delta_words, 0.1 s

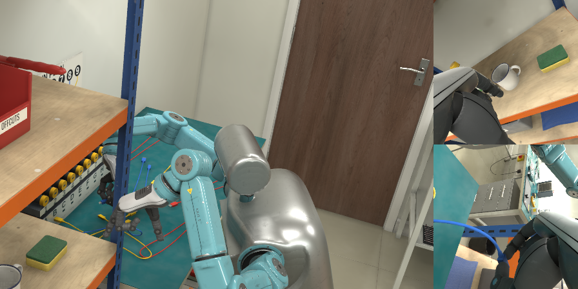R -192 973 1430, -40 84 -36, 67 0 -74, 1, tips 18 35 107, 18 58 108, 6 45 63. L -72 786 1047, 0 100 0, 100 0 9, 72, tips 15 12 123, 16 -105 124, 6 -44 74. Base. Camera 1938, 7 46 89, 99 -14 0

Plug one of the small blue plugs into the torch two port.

R left 20 up 15 away 11 cw 16 close 1t501511494i502489494m500500499 L right 0 open 1t500500500i500500500m500500500 B500500500
